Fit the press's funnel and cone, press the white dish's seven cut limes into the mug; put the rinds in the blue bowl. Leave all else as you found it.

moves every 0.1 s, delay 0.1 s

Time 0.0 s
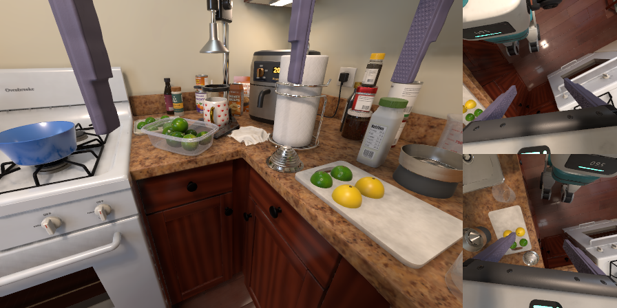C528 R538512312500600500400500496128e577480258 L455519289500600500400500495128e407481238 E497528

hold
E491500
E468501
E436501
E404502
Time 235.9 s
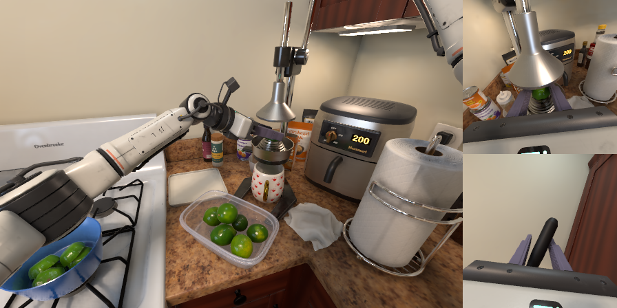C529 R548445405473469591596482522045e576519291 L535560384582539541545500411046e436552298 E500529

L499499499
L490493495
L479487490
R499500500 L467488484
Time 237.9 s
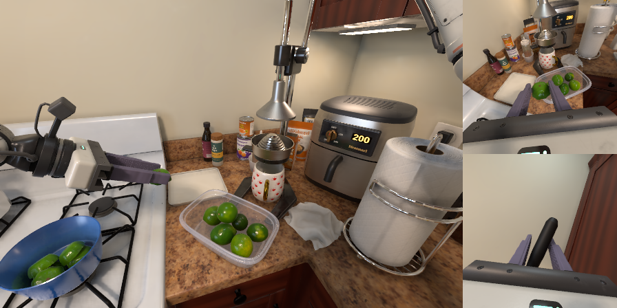C529 R548445405473469591596482522045e576518291 L455569339564555554565498424046e366549242 E500529

L457508472497496503500
L456508472498496503500
L456508473498496503500
L456508473497496503500
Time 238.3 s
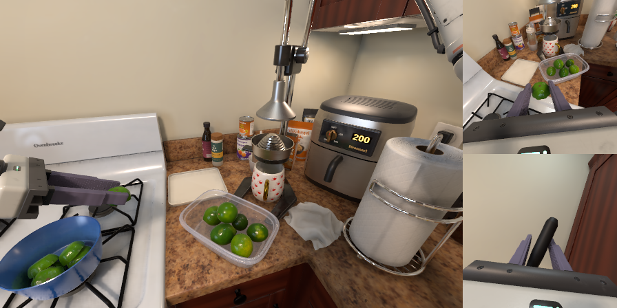C529 R548445405473469591596482522045e576518291 L436573326558559556570499429046e362545220 E500529

L456509473497496503500
L456512474497495503500
L460517477496494504500
L475529488497495504500
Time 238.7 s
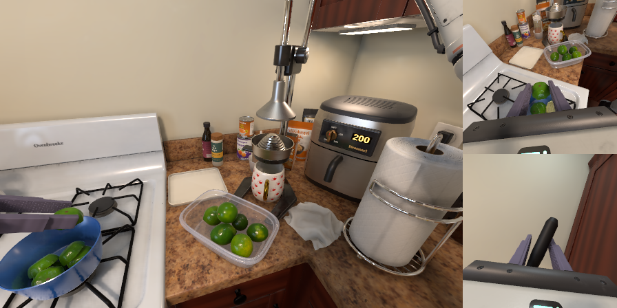C529 R548445405473469591596482522045e576518291 L418577316552563557574499433046e364541205 E500529

L491538498498497502500
L500535503499498501500
L502526503
L502514502
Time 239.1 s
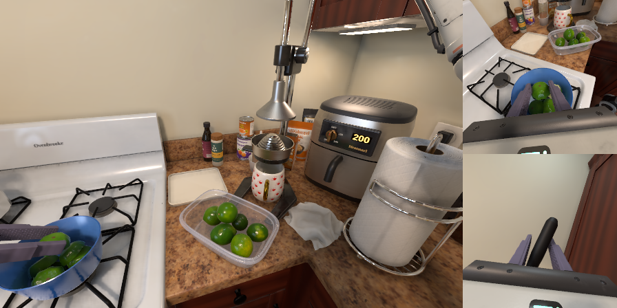C529 R548445405473469591596482522045e576518291 L412591313547567558578500437046e365539201 E500529

hold
L500500500
hold
R500500500500500500526 L500500500500500500509
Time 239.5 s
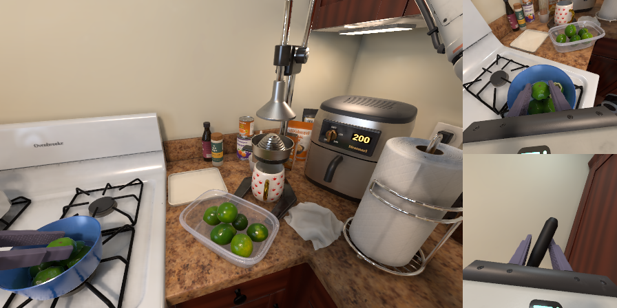C529 R548445405473469591596482522045e576518291 L413594314546567558578500437046e365539202 E500529

hold
hold
hold
hold
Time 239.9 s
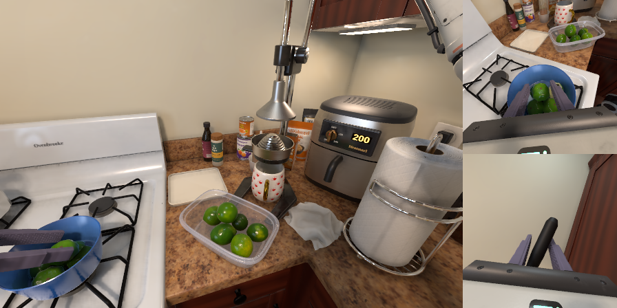C529 R548445405473469591596482522045e576518291 L413594314546567558578500437055e365539202 E500529

hold
R500500498 L499498499
R503503490 L498488497
R507507480 L496476495
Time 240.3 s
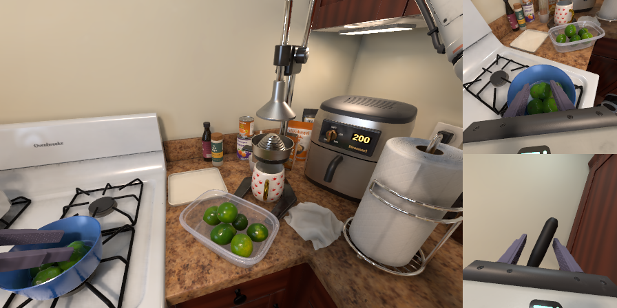C529 R548445405473469591596482522071e576518291 L412594313546567558578500437055e365539201 E500529

R510510471 L493467491e503502488
R511512466 L491464489
R510512464 L491469489
R510512467 L493477491
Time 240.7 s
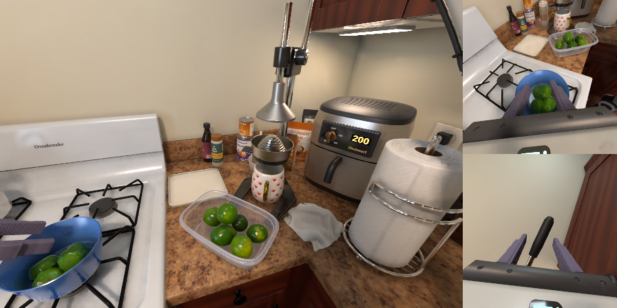C529 R552449393473469591596482522071e589530291 L409582310546567558578500438055e366540196 E500529

R508510472 L496487496
R506508479 L499496499
R503504489
hold
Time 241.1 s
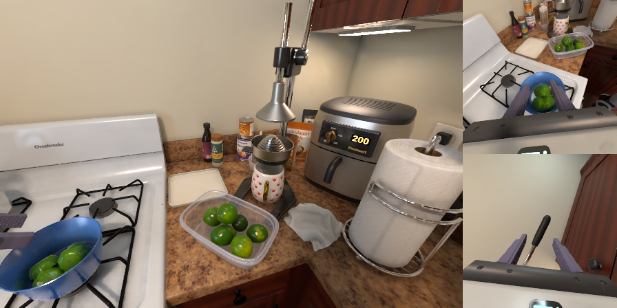C529 R556454381473469591596482522071e599538287 L408576307546567558578500438055e367540194 E500529

hold
hold
hold
hold
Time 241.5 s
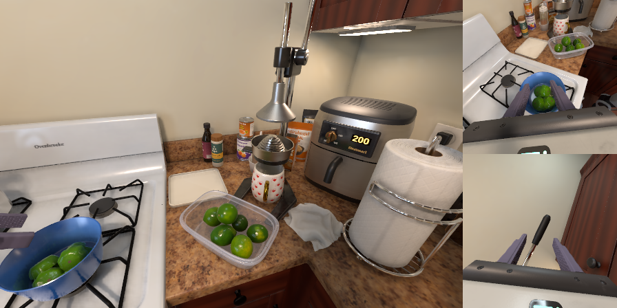C529 R556454380473469591596482522071e600538287 L408576308546567558578500438055e367540194 E500529

hold
hold
hold
hold
